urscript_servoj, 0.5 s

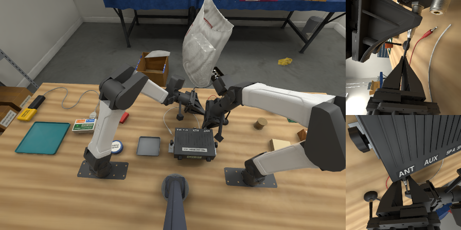R joints 27 -9 131 41 73 31, 251 -125 55, 12 38 -92, 0 92 38, 17. L joints 38 39 107 -24 33 67, 330 -124 54, -17 -94 -29, -3 29 -96, 4. Camera -88 4 634, 57 3 -82, 5 -100 0
servoj([0.4687, -0.1592, 2.2869, 0.7158, 1.2816, 0.5416]) # right
rq_move(197) # right
servoj([0.6686, 0.6839, 1.8715, -0.4245, 0.5675, 1.1651]) # left
rq_move(241) # left

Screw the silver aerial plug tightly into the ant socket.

servoj([0.8322, 0.1721, 1.9072, 1.1424, 1.8871, 0.8237]) # right
rq_move(212) # right
rq_move(249) # left
